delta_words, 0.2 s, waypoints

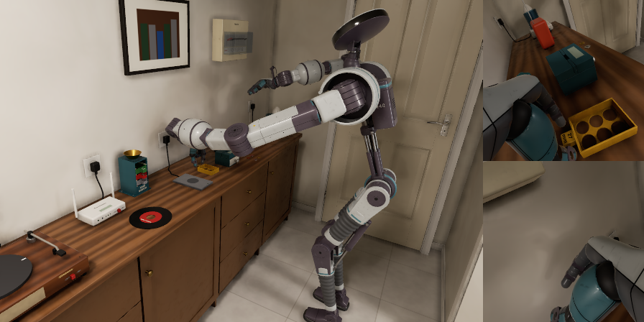R 80 410 2215, -82 57 -8, -10 0 100, 21, tips 22 29 154, 23 87 155, 9 54 92. L -205 732 1756, 15 98 -9, -53 0 -85, 21, tips 21 -29 153, 22 -87 155, 8 -54 93. Base. Camera 771, 2 38 93, 100 -5 0

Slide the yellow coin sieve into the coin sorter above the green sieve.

R right 0 tipaway 0 close 1t500500500i500500500m500500499 L down 16 near 2 tipaway 0 close 1t500500500i500500500m500500500 B500501500
